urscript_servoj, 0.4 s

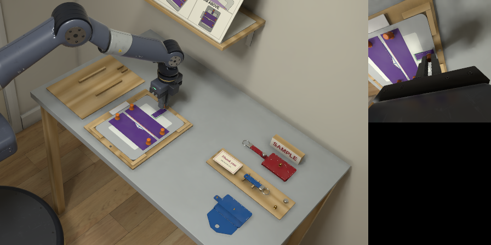R joints 26 66 45 0 69 63, 620 -276 44, 0 1 -100, 100 1 0, 11. Torso joints 495. Base. Camera -298 -1020 1212, 56 40 -73, 67 -73 13
servoj([0.4597, 1.1583, 0.7825, 0.0062, 1.2039, 1.1031])
rq_move(229)
set_torso([0.495])
set_base([0.000, 0.000, 0.0000])

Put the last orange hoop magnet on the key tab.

servoj([0.4593, 1.1637, 0.7817, 0.0057, 1.1978, 1.1040])
rq_move(255)
set_base([0.000, 0.000, 0.0003])
